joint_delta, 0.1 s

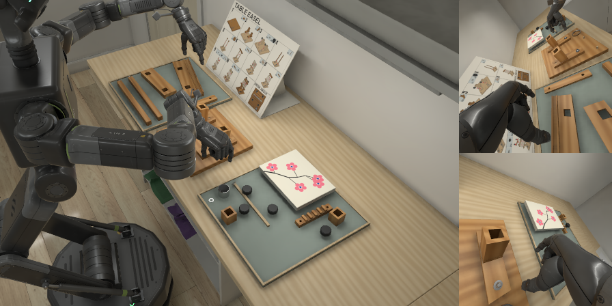R joints 94 30 -108 112 53 -90 118, 468 -131 935, 0 0 -100, 85 -53 0, 47, tips 15 5 126, 15 90 125, 6 44 74, -10 40 66, -21 39 60. L joints 68 62 -56 83 103 -74 -45, 505 342 1013, 0 0 -100, -50 87 0, 56, tips 15 2 124, 15 -95 125, 6 -44 74, -10 -40 66, -22 -39 60. Torso joints 328. Base. Camera 237 -1059 1887, 20 68 -70, 96 -28 0

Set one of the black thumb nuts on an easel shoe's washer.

R535605475516473631326495t500502498i500489500m500500500r500500500l500500500 L501501501499501498500499t501500500i500499500m500500501r500500500l501500500 T499 B500500500
